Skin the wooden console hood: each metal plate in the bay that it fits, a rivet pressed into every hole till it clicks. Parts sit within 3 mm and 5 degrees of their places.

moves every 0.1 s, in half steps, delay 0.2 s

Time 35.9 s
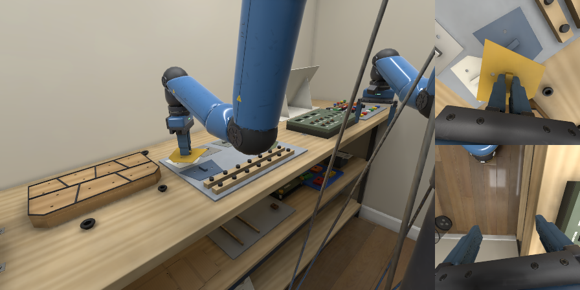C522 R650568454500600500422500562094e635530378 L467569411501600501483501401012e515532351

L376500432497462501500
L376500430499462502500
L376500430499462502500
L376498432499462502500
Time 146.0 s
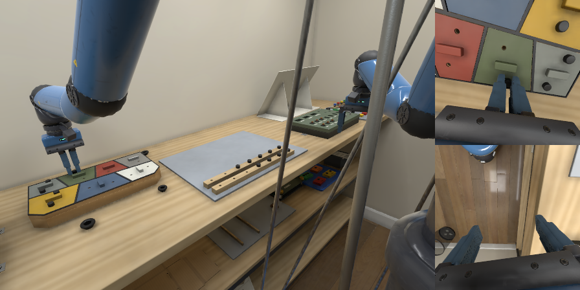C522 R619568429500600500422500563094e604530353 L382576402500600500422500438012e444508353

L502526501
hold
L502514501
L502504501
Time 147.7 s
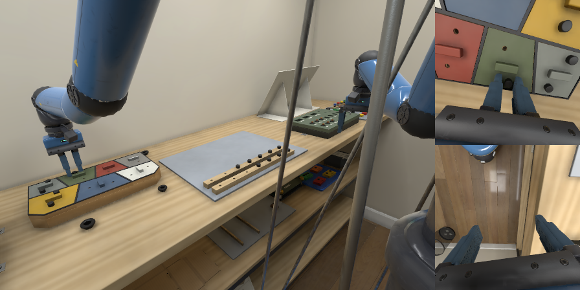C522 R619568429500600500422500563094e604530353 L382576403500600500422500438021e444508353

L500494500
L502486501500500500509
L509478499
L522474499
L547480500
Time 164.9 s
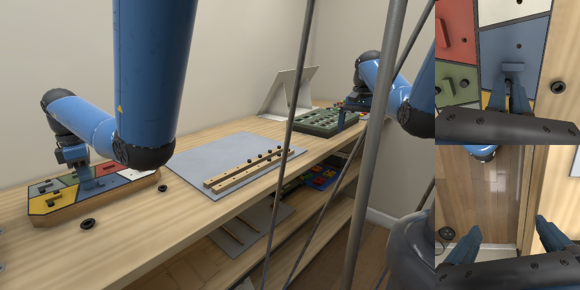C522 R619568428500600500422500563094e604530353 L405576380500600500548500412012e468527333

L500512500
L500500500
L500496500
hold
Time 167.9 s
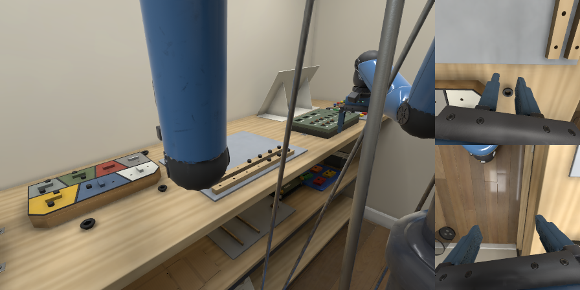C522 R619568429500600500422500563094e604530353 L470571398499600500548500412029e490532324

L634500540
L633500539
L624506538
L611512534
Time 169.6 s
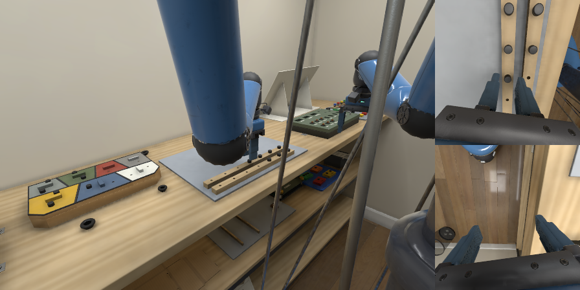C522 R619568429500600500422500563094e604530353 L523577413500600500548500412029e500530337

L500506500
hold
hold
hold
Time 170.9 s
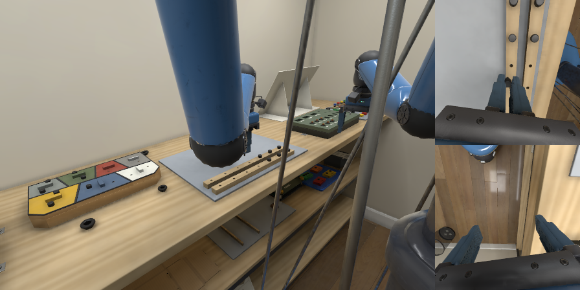C522 R619568429500600500422500563094e604530353 L516569412500600500548500412012e499530336

L368500465
L364500464
L364500464
L364500464
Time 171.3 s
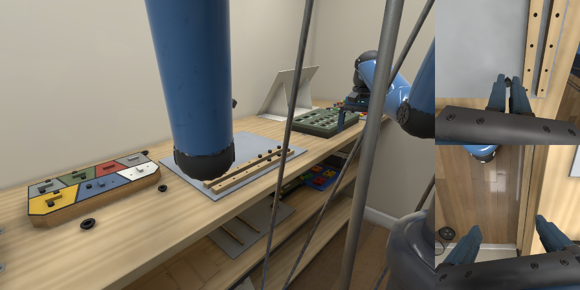C522 R619568429500600500422500563094e604530353 L490567405501600500548500412012e493532329

L364500464
L362500463
L362502465
L364502466
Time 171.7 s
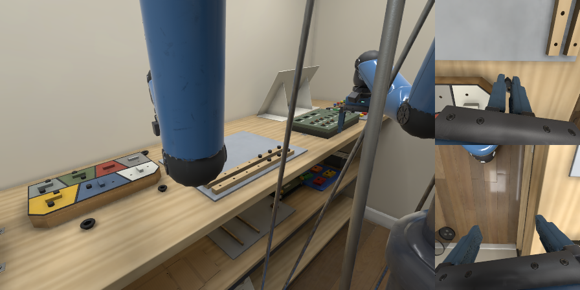C522 R619568429500600500422500563094e604530353 L457567396501600500548500412012e487532326

L368500465
L379502469
L404506476
L434508483
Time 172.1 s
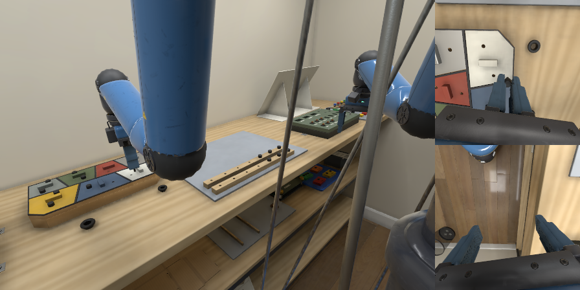C522 R619568429500600500422500563094e604530353 L429568389501600500548500412012e479530331

L465508492
L486504497
hold
L500500500
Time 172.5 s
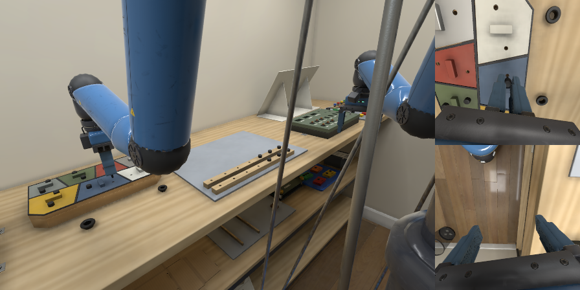C522 R619568429500600500422500563094e604530353 L419569387501600500548500412012e475529332

hold
hold
L500508500
L500516500
L500518500
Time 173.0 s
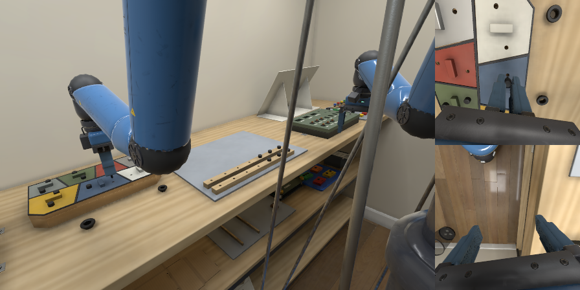C522 R619568429500600500422500563094e604530353 L419569387500600500548500412012e475529332

L500520500
L500524500
L500526500
L500524500
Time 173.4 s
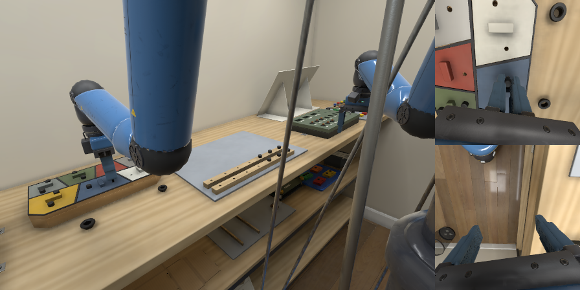C522 R619568429500600500422500563094e604530353 L419573387500600500548500412012e475529332

L500526500
L500526500500500500500
hold
L500510500
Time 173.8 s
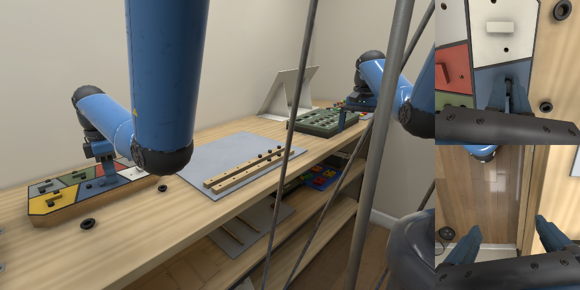C522 R620568428499600500422499563094e604530353 L419576386499600501548501412013e475529331

L500500500
L500496500
hold
hold
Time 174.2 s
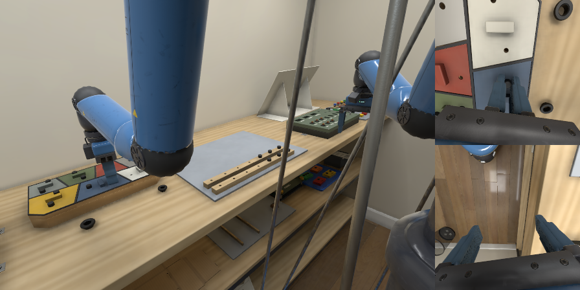C522 R619568428500600500422500563094e604530353 L419576386500600500548500412013e476530331

L499496502500500500510
L499496502500500500508
hold
hold
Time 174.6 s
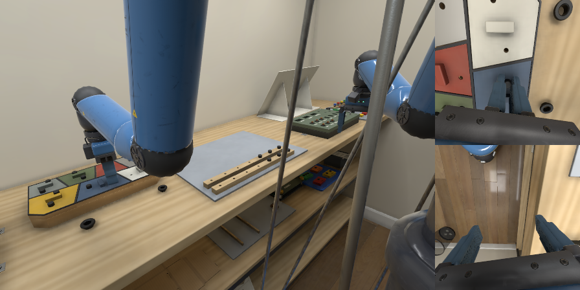C522 R619568429500600500422500563094e604530353 L419576386500600500548500412012e476530331

hold
hold
hold
hold
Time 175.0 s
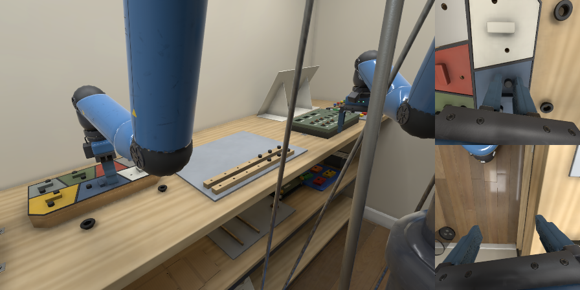C522 R619568429500600500422500563094e604530353 L419576387500600500548500412022e476530331

hold
hold
L501492498
L503486499500500500509
L510478502500502500500
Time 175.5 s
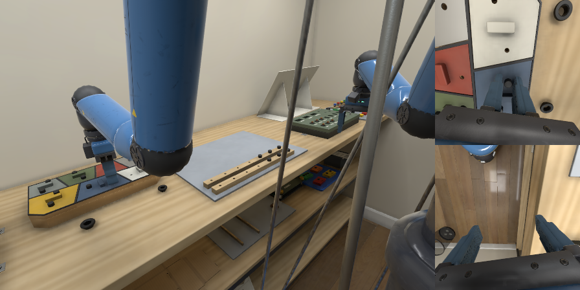C522 R619568429500600500422500563094e604530353 L419576387500600500548500412020e476530331

L525474507500504500500
L553482513500510500500
L582494519500514500500
L610498525500518500500
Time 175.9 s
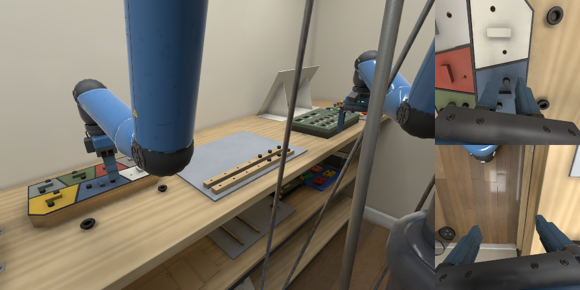C522 R619568429500600500422500563094e604530353 L422572387500600500547500412029e476530331

L628500529500520500500
L635500532501522498500
L637500532501524498500
L635500532501524498500
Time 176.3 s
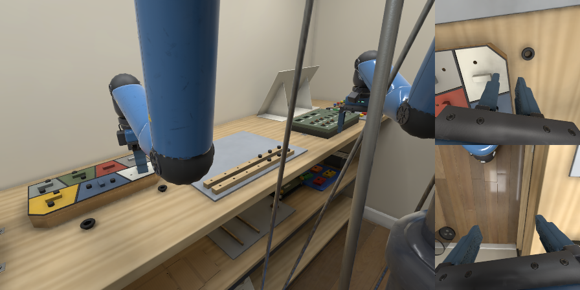C522 R619568429500600500422500563094e604530353 L444571392499600500535501406029e485532326

L635500532501522498500
L637500532499522497500
L637500532499522497500
L637500532501524498500
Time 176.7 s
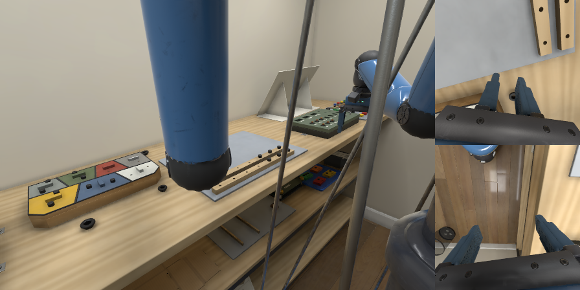C522 R619568429500600500422500563094e604530353 L474571399499600501518501402029e491532323

L637500532501524498500
L637500532501522498500
L636500534501522498500
L627506531501522498500
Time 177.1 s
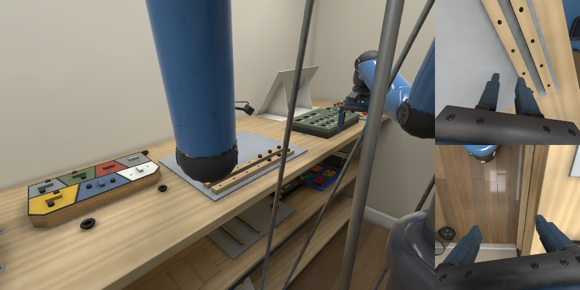C522 R619568429500600500422500563094e604530353 L504571406499600500500500400029e495532329

L613510528501518498500
L585516522501514498500
L556518516501510498500
L527514508
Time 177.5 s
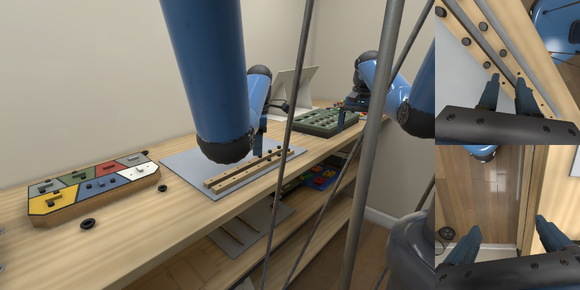C522 R619568429500600500422500563094e604530353 L534573412499600500483500401029e505528341

hold
hold
hold
L502500501
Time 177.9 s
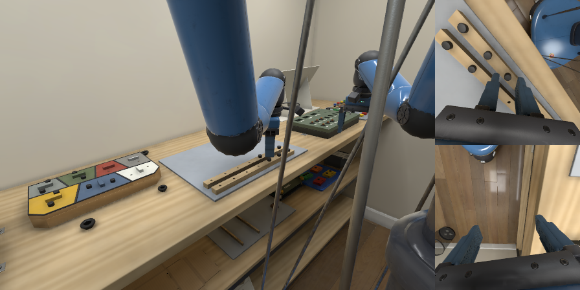C522 R619568429500600500422500563094e604530353 L539575414499600500480500402029e506528342

hold
hold
L500508500
L498518499
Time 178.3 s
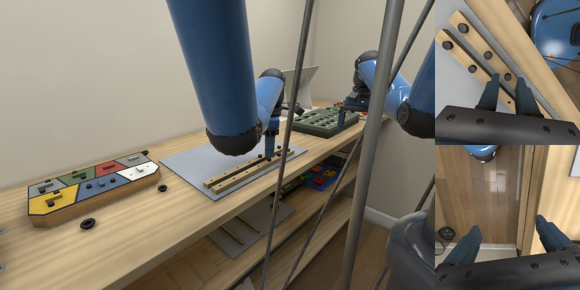C522 R619568429500600500422500563094e604530353 L539575414500600500480500402029e506528342

L498524499
L500522500500500500470
L500514500
L501506498
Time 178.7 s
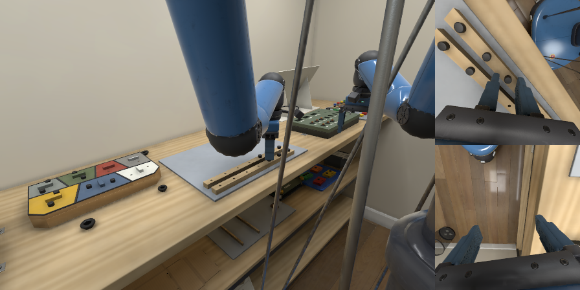C522 R619568429500600500422500563094e604530353 L539579414500600500480500402029e506528342

hold
hold
hold
hold
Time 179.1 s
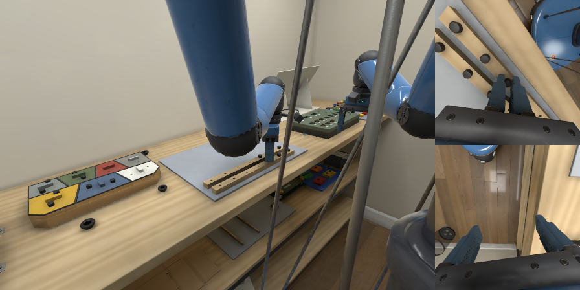C522 R619568429500600500422500563094e604530353 L539581414500600500480500402013e506528341

hold
L500492500
L498482499
L494464500
L485450501500502500500
L460450500498508499500
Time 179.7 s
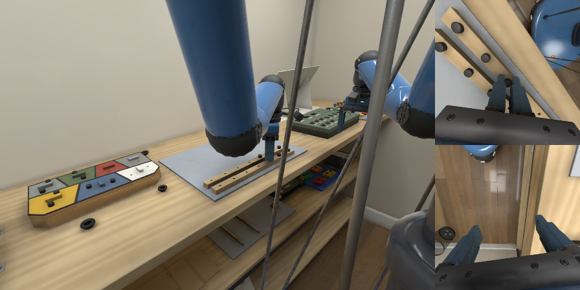C522 R619568429500600500422500563094e604530353 L539578414500600500480500402013e506528341

L428458500498512499500
L398476499500514500500
L375492499499518502500
L363500502499520502500
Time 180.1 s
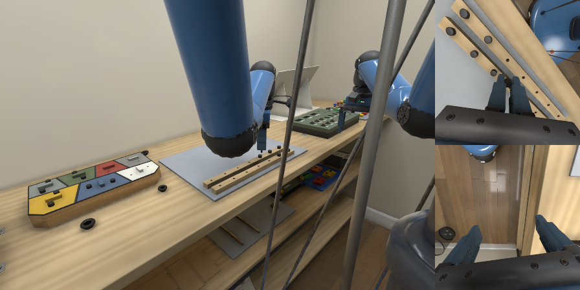C522 R619568429500600500422500563094e604530353 L530568414501600500475500403012e503528341

L361500501499520502500
L361500501499520502500
L360502500499520502500
L360502500501520503500
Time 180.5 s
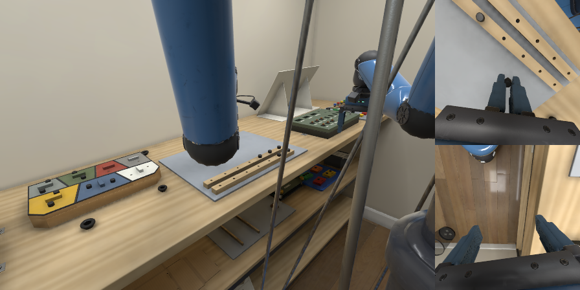C522 R619568429500600500422500563094e604530353 L502567414501600500462500408012e495530338

L359500502501522503500
L359500502499522502500
L359500502500520500500
L359500502500520500500
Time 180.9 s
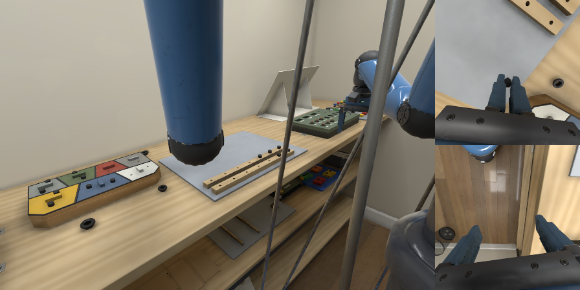C522 R619568429500600500422500563094e604530353 L471568415501600500448500415012e487529339

L359500502501520503500
L359500502501520503500
L360500500499520502500
L365498502499520502500
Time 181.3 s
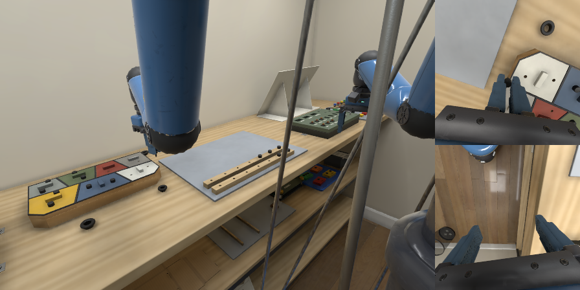C522 R619568429500600500422500563094e604530353 L437568415501600500434501425012e473524348

L378500503501518503500
L408504503501514503500
L438508501499510502500
L468508501
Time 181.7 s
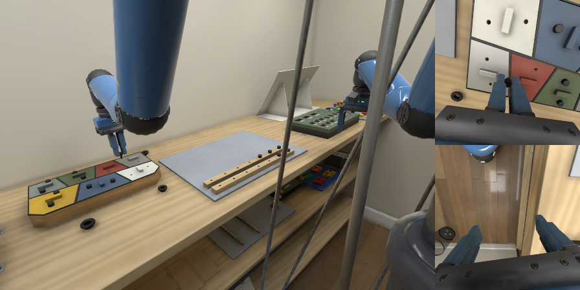C522 R619568429500600500422500563094e604530353 L412568416501600500425501434012e461517354

L489504500
hold
L500500500
hold
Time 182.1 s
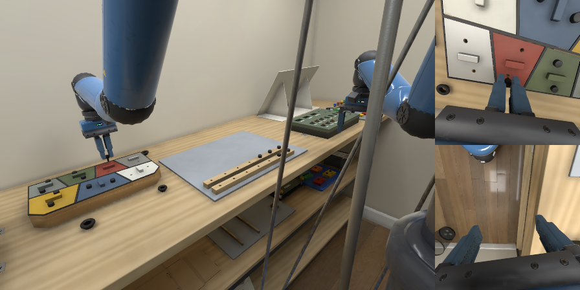C522 R619568429500600500422500563094e604530353 L403569416500600500422500437012e456514356

hold
L500508500
L500514500
L500518500
L500520500502500501500
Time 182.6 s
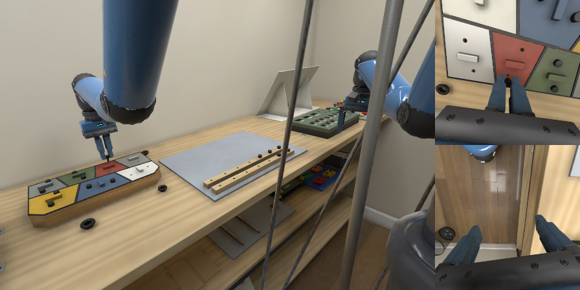C522 R619568429500600500422500563094e604530353 L403570416500600500422500437012e456514356

L501524498
L501526498
L500524500
L500524500
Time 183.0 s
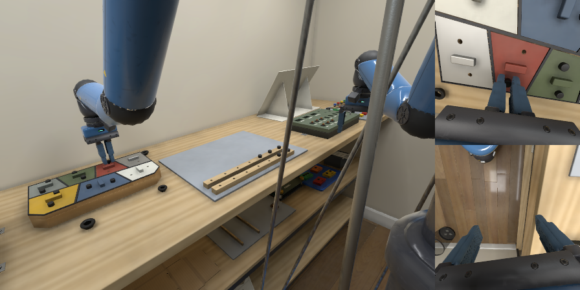C522 R619568429500600500422500563094e604530353 L403576416500600500422500437012e456514356

L500526500
L500524500
L500514500
L500502500
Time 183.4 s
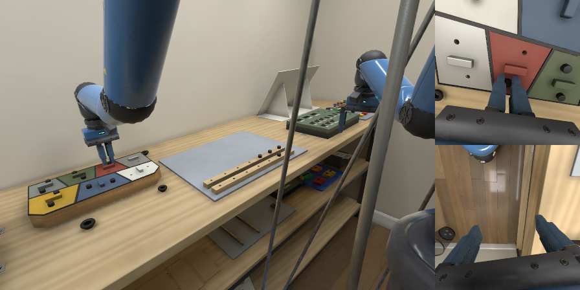C522 R620568428499600500422499563094e604530353 L403576416499600501422500437012e456513356

L500500500
hold
hold
L500500500500500500510
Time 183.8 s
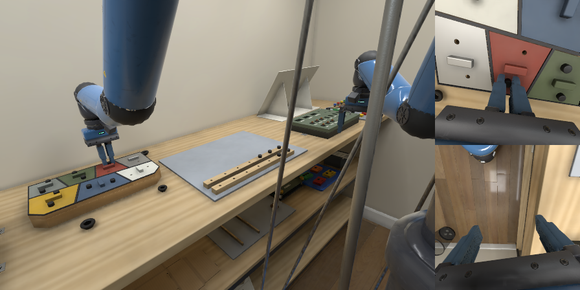C522 R619568429500600500422500563094e604530353 L403576416500600500422500437012e456514356

L500500500500500500508
hold
hold
hold
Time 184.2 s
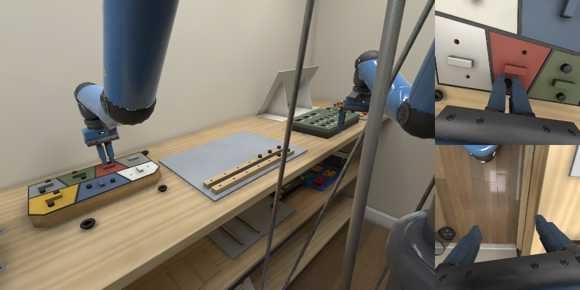C522 R619568429500600500422500563094e604530353 L403576416500600500422500437019e456514356

hold
L500492500
L502486501500500500509
L508478501
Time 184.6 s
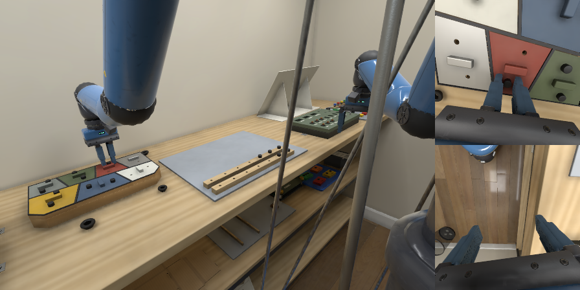C522 R619568429500600500422500563094e604530353 L403576416500600500422500437020e456514356

L521474501
L546480502
L576492502
L604498506
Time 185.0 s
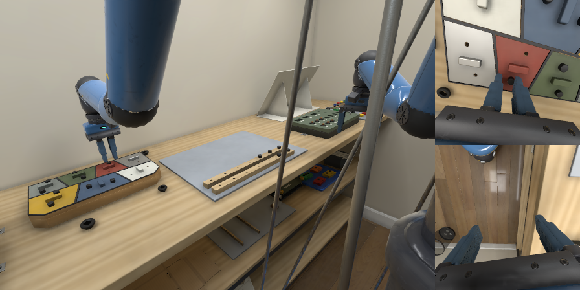C522 R619568429500600500422500563094e604530353 L406571416500600501422500437024e457515355

L623500506
L632500505
L634500506
L633500508
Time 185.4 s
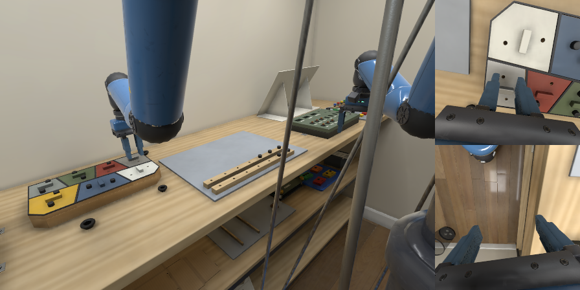C522 R619568429500600500422500563094e604530353 L430571417499600500422500437029e470522350

L634502506
L634502506
L633500508
L635500508
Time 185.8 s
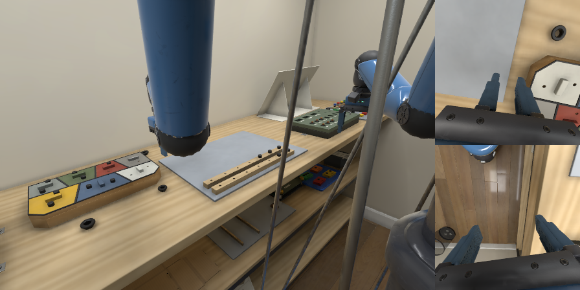C522 R619568429500600500422500563094e604530353 L459571418499600500422500437029e482527344

L636500506
L635500508
L635500508
L633500508
